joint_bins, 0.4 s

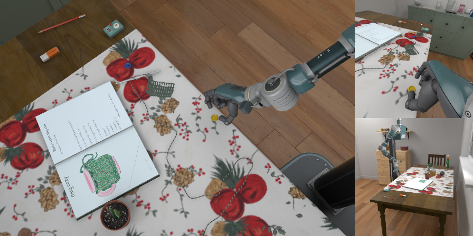R joints -38 15 10 93 -36 -36 127, 240 -411 777, 47 3 -88, 6 -100 0, 20, tips 17 22 107, 17 72 108, 6 44 74, -10 40 66, -21 39 60. Torso joints 898. Camera 521 -145 1669, -19 -33 -92, -81 58 -4

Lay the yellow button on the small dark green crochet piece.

128 128 128 127 127 129 129 55 128 128 128 128 128 128 128 128 128 128 128 128 128 128 128 128
